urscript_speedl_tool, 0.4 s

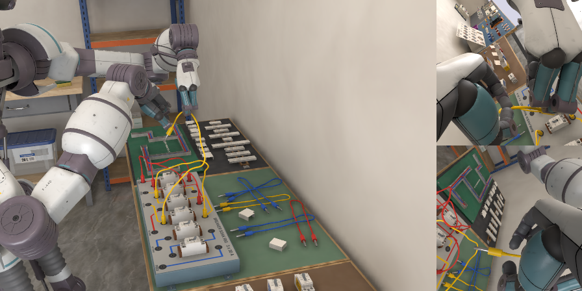R -165 478 1352, 53 82 20, -15 -14 98, 12, tips 24 35 133, 26 80 135, 8 54 93. L -111 465 1377, 0 100 -3, -24 3 97, 0, tips 25 -49 133, 28 -63 134, 9 -56 78. Base. Camera 843, -1 38 92, 100 4 0

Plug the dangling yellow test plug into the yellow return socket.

speedl(in_tool([0.030, 0.017, 0.024, 0.00, -0.02, -0.01]), a=5) # right
rq_move(229) # right
set_thumb([0.000, 0.000, 0.000]) # right
set_index([0.000, 0.000, 0.000]) # right
set_middle([0.000, 0.000, 0.000]) # right
speedl(in_tool([0.000, 0.000, 0.000, 0.00, 0.00, 0.00]), a=5) # left
rq_move(255) # left
set_thumb([0.000, 0.000, 0.000]) # left
set_index([0.000, 0.000, 0.000]) # left
set_middle([0.000, 0.000, 0.000]) # left
set_base([0.000, 0.000, 0.000])
